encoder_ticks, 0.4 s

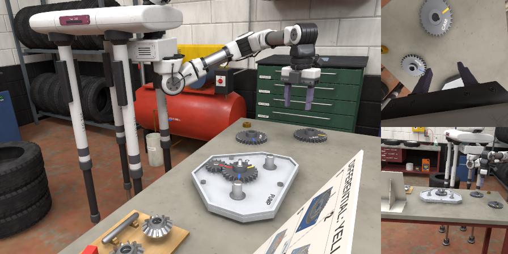R joints -35 111 83 91 68 96 59, 749 -123 158, 0 -1 -100, 89 -45 0, 61. Torso joints 568. Base. Camera 724 -1100 429, -32 88 -34, 94 33 -4
1646,3311,2995,3085,2827,3135,2717,61,568,0,0,2048

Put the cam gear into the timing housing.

1575,3284,3072,3032,2860,3084,2498,64,568,0,0,2048
